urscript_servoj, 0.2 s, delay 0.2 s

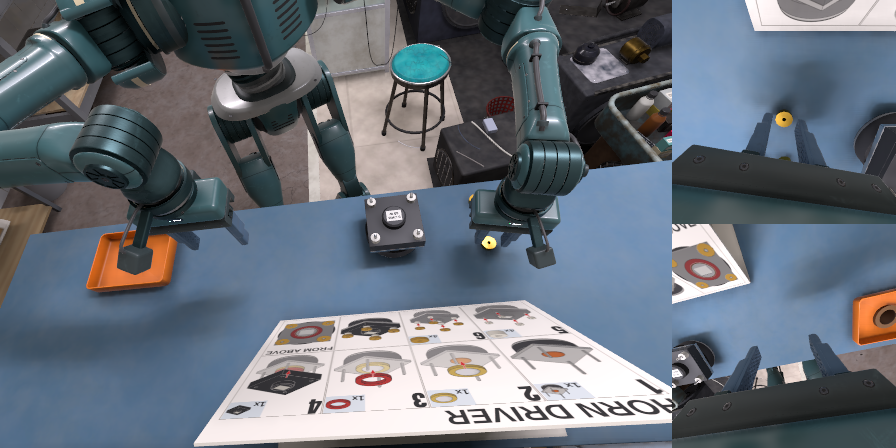R joints 103 47 -92 109 -79 95 -97, 426 -189 164, 0 -1 -100, -36 -93 1, 68. L joints 79 32 -81 67 80 -90 0, 576 227 33, -1 0 -100, -56 -83 0, 33. Torso joints 379. Base. Camera 705 -56 587, -45 8 -89, 41 90 -13
servoj([1.8046, 0.8245, -1.6088, 1.9092, -1.3843, 1.6496, -1.6892]) # right
rq_move(98) # right
servoj([1.3822, 0.5647, -1.4098, 1.1746, 1.4014, -1.5708, 0.0048]) # left
rq_move(179) # left
set_torso([0.379])
set_base([0.000, 0.000, 0.0000])

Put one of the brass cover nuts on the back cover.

servoj([1.3693, 0.5626, -1.4117, 1.1697, 1.3945, -1.5577, 0.0014]) # left
